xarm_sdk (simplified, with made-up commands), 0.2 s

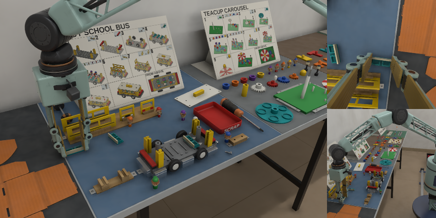R 741 -715 33, 0 0 -100, 100 -2 0, 51. Base. Camera 860 -19 579, -44 -72 -54, -86 51 2
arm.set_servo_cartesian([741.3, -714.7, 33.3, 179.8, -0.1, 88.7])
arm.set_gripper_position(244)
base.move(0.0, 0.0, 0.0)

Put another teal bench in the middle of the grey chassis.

arm.set_servo_cartesian([741.3, -714.7, 47.3, 179.8, 0.0, 88.7])
arm.set_gripper_position(207)
